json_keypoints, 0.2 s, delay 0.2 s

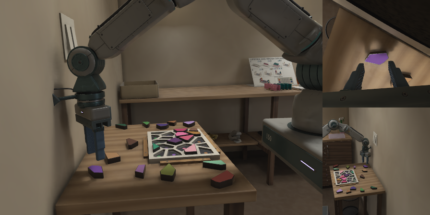R 668 64 63, -1 0 -100, 61 -79 -1, 47. Base. Camera 494 641 288, 1 -98 -20, -100 0 -3
{"arm": {"points": [668.4, 63.9, 182.8, 647.1, 91.0, 63.1, 688.4, 37.8, 62.6]}, "base": [0.0, 0.0, 0.000]}

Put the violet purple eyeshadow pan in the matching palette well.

{"arm": {"points": [668.1, 62.7, 160.4, 640.1, 98.5, 40.7, 694.9, 27.9, 40.1]}, "base": [-0.1, 0.0, 0.000]}
